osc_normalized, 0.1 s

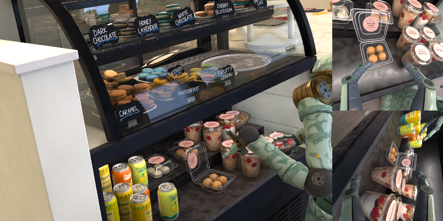R 247 69 654, 49 73 -47, 34 34 88, 83, tips 0 -50 96, 0 49 97. L 323 275 701, 68 -33 -65, -25 -94 22, 52, tips 0 33 96, 0 -30 97. Camera -503 1288 1342, 71 -62 -33, -68 -72 -10

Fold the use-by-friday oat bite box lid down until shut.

[0.000, 0.000, 0.000, 0.000, 0.000, 0.000, -1.00, 0.000, 0.000, 0.000, 0.000, 0.000, 0.000, 0.143, 0.000, 0.003, 0.046, -0.025, 0.053, -0.04, 0.000, -0.014, 0.000, 0.000, 0.000, 0.000]
